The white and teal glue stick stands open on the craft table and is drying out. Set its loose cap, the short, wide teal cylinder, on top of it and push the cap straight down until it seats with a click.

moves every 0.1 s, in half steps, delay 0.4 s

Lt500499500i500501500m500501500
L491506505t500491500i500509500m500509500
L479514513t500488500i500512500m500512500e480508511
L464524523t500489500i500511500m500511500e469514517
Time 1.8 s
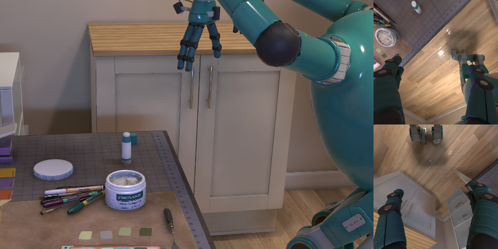C521 R554598713499600499444499417126t500425646i512574647m488574647e585573773 L514601627499600500557500582126t500575645i512426647m488426647e552578571

L451532533t500491500i500511500m500511500e460512526
L439540539t500493500i500511500m500511500e454510535
L431546544t500494500i500511500m500511500e452508540
L427548547t500494500i500511500m500511500e455500544
L426548549t500494500i500511500m500511500e458496547
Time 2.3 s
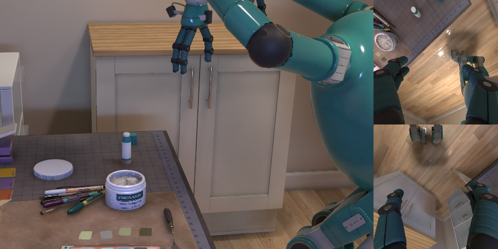C521 R554598713499600499444499417126t500425646i512574647m488574647e585573773 L508605630500600501557500582108t500563646i512438647m488438647e548579573

L427550547t500493500i500511500m500511500
L428550545t500492500i500511500m500511500
L431554544t500491500i500511500m500511500e463496556
L435564544500500500500t500491500i500505500m500505500e467494555
L442570538t500491500i500505500m500505500e473494552
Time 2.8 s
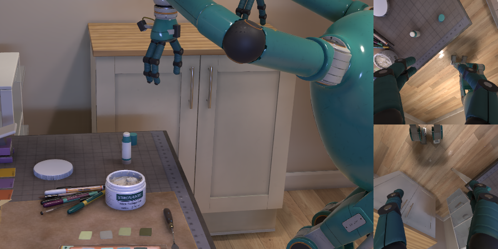C521 R554598713499600499444499417126t500425646i512574647m488574647e585573773 L489617643500600500557500582082t500554646i512454647m488454647e535580585

L451580531t500491500
L464578522t500499499i500503499m500503499
L479572513t500490498i500510498m500510498
L488558508t500498500i500502500m500502500
L494542504t500489498i500506499m500506499e496500509
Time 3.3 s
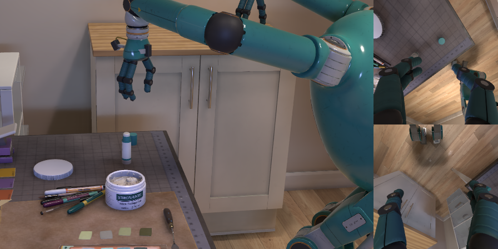C521 R554598713499600499444499417126t500425646i512574647m488574647e585573773 L472634654501600500557500582059t500541646i512465647m488465647e525579600

L497526501t500500501i500496501m500496501
L500514500
L500508500t500503501
L500502500
hold
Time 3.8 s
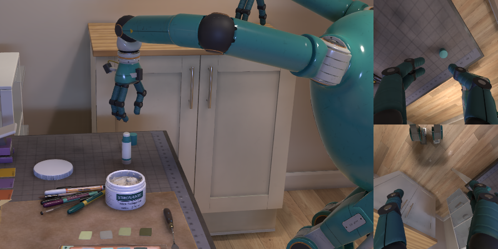C521 R554598713499600499444499417126t500425646i512574647m488574647e585573773 L467650657500600500557500582044t500532645i512471646m488471646e522581606

Li500499500m500499500
Lt500499500i500501500m500501500
L504506511t500498500
L512516527t500492498i500506499m500506499
L513536530t500496500i500504500m500504500
L510556522t500493499i500506499m500506499
L505562509t500486497i500511498m500511498e492506518
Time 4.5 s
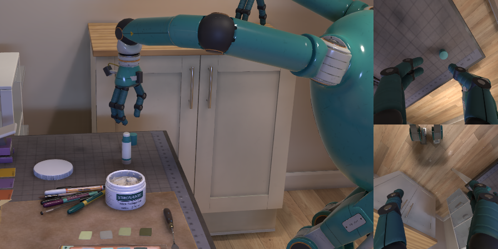C521 R554598713499600499444499417126t500425646i512574647m488574647e585573773 L467652657500600500557500582050t500534646i512468647m488468647e522581607

L501554503t500500501i500500501m500500501
L500538500t500497501i500503501m500503501
L500524500t500499502i500502501m500502501
L500510500i500505500m500505500
Lt500495500i500505500m500505500
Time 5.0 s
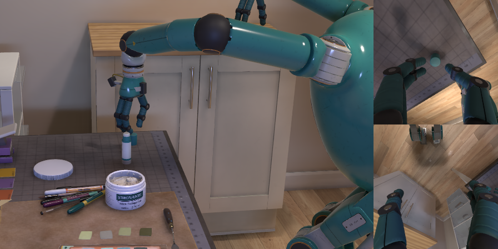C521 R554598713499600499444499417126t500425646i512574647m488574647e585573773 L470663662500600500557500582034t500525644i512475646m488475646e520582611

L500500500t500495500i500505500m500505500
Lt500495500i500505500m500505500
Lt500495500i500505500m500505500
Lt500501500i500500499m500502500
Lt500490496i500508497m500507497
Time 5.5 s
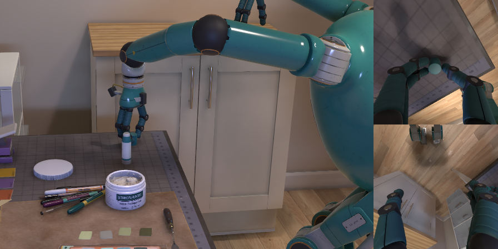C521 R554598713499600499444499417126t500425646i512574647m488574647e585573773 L470669663500600500557500582023t500520645i512480647m488480647e519583612

L500488500497500503500t500481491i500514494m500514494
L500468500494500504500t500475487i500519492m500518492
L502442501493500506500i500518493
L502422501491500505500t500480491i500516494m500515494
L501412483491500505500t500485494i500513496m500513496
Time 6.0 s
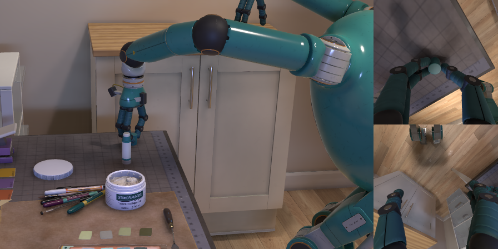C521 R554598713499600499444499417126t500425646i512574647m488574647e585573773 L470668663500600500557500582018t500518646i512482646m488483647e519583612

L500416461491500505500t500484493i500514495m500514495
L500434435491500505500t500481492i500516495m500516494
L502464411491500505500t500479490i500517494m500518493
L502488405491500505500t500478489i500518493m500518492
L501498413491500505500
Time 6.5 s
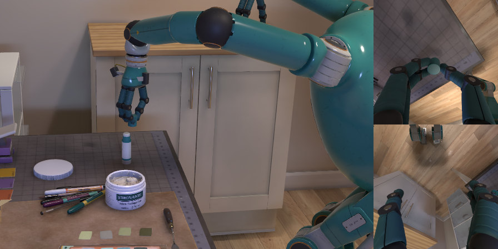C521 R554598713499600499444499417126t500425646i512574647m488574647e585573773 L470652661495600493557508582015t500515645i512483646m488484646e521578610

L500504430490500507500
L500514450490500507500t500481491i500516494m500516494
L499518471492500503500t500485493i500513495m500513495
L501516487
L499508497
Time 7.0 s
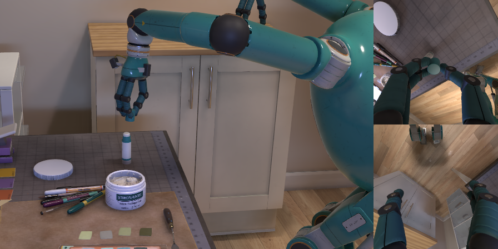C521 R554598713499600499444499417126t500425646i512574647m488574647e585573773 L470642639490598486556517581014t500515645i512483646m488484646e529579594

hold
hold
hold
L499502502
L495504502502500501500
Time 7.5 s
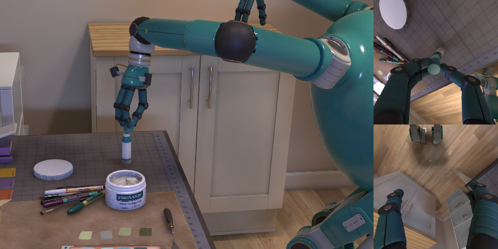C521 R554598713499600499444499417126t500425646i512574647m488574647e585573773 L469646631487597481556523580015t500515645i512483646m488484646e531581590

L492506503
L497510503502500501500
L499512502
L502510501
L500508500501500498500
L497508497503500497500
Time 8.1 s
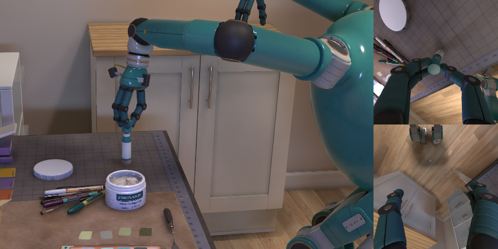C521 R554598713499600499444499417126t500425646i512574647m488574647e585573773 L468647632486597482555523580015t500515645i512483646m488484646e530581590

L496508494506500496500
L496506494511500494500
L496506494515500491500
L497506497516500489500
L497506497516500489500
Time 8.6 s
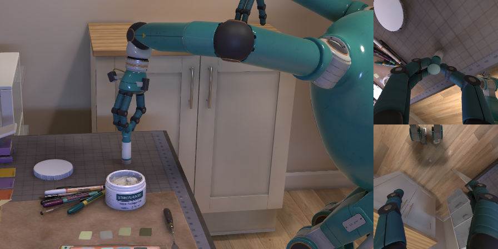C521 R554598713499600499444499417126t500425646i512574647m488574647e585573773 L468649632488598484556520581015t500515645i512483646m488484646e530581591

L499504497510500493500
hold
hold
L500506500
L500514500
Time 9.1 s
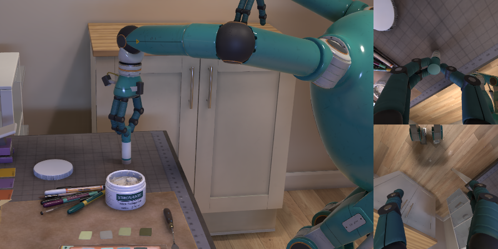C521 R554598713499600499444499417126t500425646i512574647m488574647e585573773 L467651631496600497557505582015t500516645i512483646m488484646e531582590

L499516502
L500520500501500498500t500482492i500514494m500515494
Lt500480491i500516493m500516493
Lt500478490i500518493m500518493
Lt500478489
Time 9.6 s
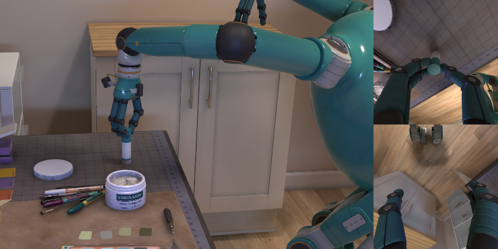C521 R554598713499600499444499417126t500425646i512574647m488574647e585573773 L467652631496600497557505582015t500515645i512484646m488484646e530582590

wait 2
L501508498
L501500498t500483493i500513496m500513496
L499500497t500494498i500505499m500505499
Lt500501500i500499500m500500499
Lt500502500i500498500m500498500
Lt500503499i500497499m500497499
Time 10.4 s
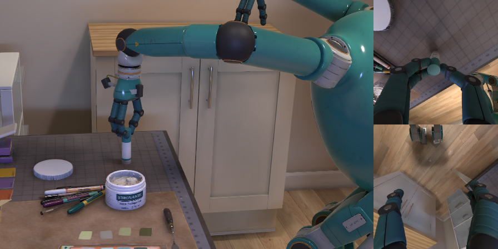C521 R554598713499600499444499417126t500425646i512574647m488574647e585573773 L468652631497600498557504582014t500515644i512484646m488484646e530582590

Lt500504500i500496500m500496500
Lt500506500i500495500m500495500
Lt500506501m500496501
hold
hold
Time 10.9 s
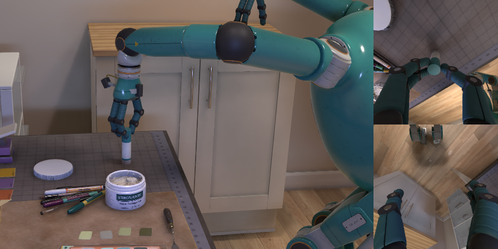C521 R554598713499600499444499417126t500425646i512574647m488574647e585573773 L467652631497600498557504582019t500518644i512481646m488481646e530582590

L500498500t500505500i500495500m500495500
L500484500t500513500i500487500m500487500
L500464500t500514500i500486500m500486500
L502444501
L506430501
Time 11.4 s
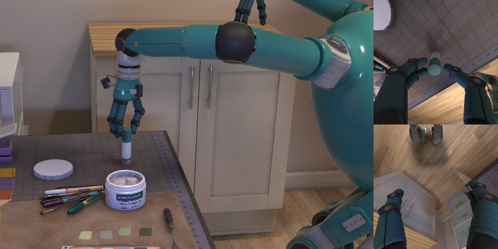C521 R554598713499600499444499417126t500425646i512574647m488574647e585573773 L467652631497600497557504582031t500524645i512476646m488477646e530582590

L523424501
L542426503
L559442506
L563456506
L552472505
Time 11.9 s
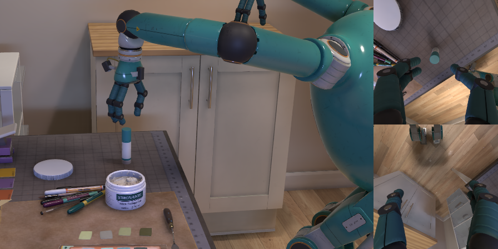C521 R554598713499600499444499417126t500425646i512574647m488574647e585573773 L469639631497600498557504582059t500538645i512462646m488463646e531582589

L540482504
L521490503
hold
hold
hold
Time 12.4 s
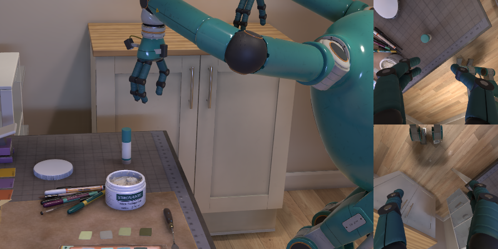C521 R554598713499600499444499417126t500425646i512574647m488574647e585573773 L483626632496600497557504582060t500539645i512462646m488463646e536585581

hold
hold
hold
hold
hold
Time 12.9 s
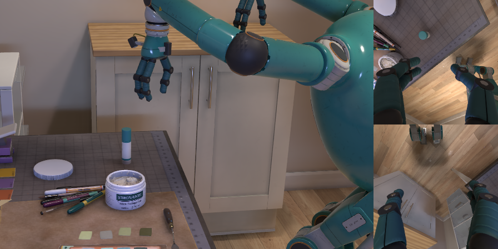C521 R554598713499600499444499417126t500425646i512574647m488574647e585573773 L485625632497600497557504582060t500539645i512462646m488463646e537586581

hold
hold
hold
hold
hold
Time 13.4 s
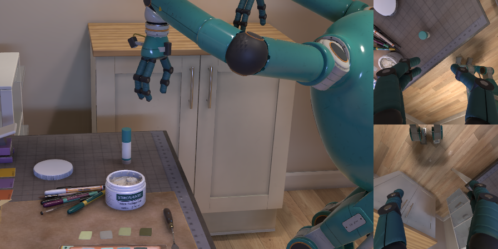C521 R554598713499600499444499417126t500425646i512574647m488574647e585573773 L485625632497600497557504582060t500539645i512462646m488463646e537586581

hold
hold
hold
hold
hold
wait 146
done
